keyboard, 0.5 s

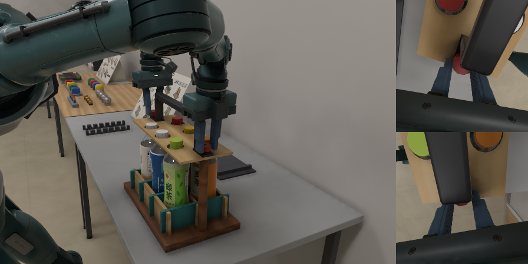R 26 273 685, -3 100 6, 82 0 57, 28. L -127 274 967, 4 100 -5, -83 0 -56, 27. Base. Camera 1262, 1 33 94, 100 -2 0

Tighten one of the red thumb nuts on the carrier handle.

R> a6 s1 e39 z15 L> d6 r1 w1 e38 z15
